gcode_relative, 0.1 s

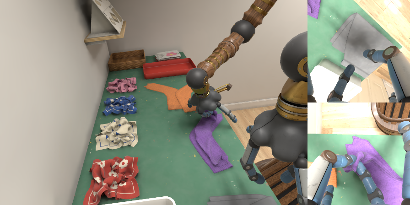R 491 -153 54, -35 -38 -86, 60 62 -51, 0, tips 0 -20 176, 116 0 177, 0 -2 173, -115 0 177. L 517 361 229, 0 0 -100, -99 10 0, 35, tips 0 28 179, 146 0 157, 0 -27 178, -143 0 160. Base. Camera 769 649 644, -1 -85 -52, -99 7 -10

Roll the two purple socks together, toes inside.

T1 G91 G1 X2.7 Y2.3 Z-2.0 A-1.2 B1.1 C0.2 S0.0
T2 G91 G1 X0.3 Y0.1 Z-0.2
